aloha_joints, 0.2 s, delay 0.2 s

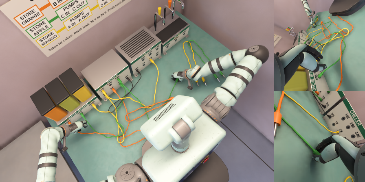R joints 21 105 -48 139 33 -35 72, 357 -333 13, 5 -8 -100, 92 40 1, 19, tips 13 23 104, 18 55 106, 3 55 106. L joints 70 94 -64 106 151 -71 -54, 453 302 148, 12 -1 -99, 0 100 -1, 20, tips 12 -23 105, 18 -55 105, 3 -56 105. Torso joints 211. Base. Camera 47 120 1104, 36 -17 -92, -64 -76 -10
[1.229, 1.633, -1.110, 1.849, 2.638, -1.240, -0.951, 0.24, 0.012, -0.023, 0.105, 0.018, -0.055, 0.105, 0.003, -0.056, 0.105, 0.360, 1.836, -0.843, 2.418, 0.583, -0.618, 1.263, 0.24, 0.013, 0.023, 0.104, 0.018, 0.055, 0.106, 0.003, 0.055, 0.106, 0.211, 0.000, 0.000, 0.000]

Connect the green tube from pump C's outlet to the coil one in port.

[1.229, 1.633, -1.110, 1.849, 2.638, -1.240, -0.950, 0.24, 0.012, -0.023, 0.105, 0.018, -0.055, 0.105, 0.003, -0.056, 0.105, 0.360, 1.836, -0.843, 2.418, 0.583, -0.618, 1.262, 0.00, 0.012, 0.028, 0.104, 0.018, 0.047, 0.105, 0.003, 0.047, 0.105, 0.211, 0.000, 0.000, 0.000]
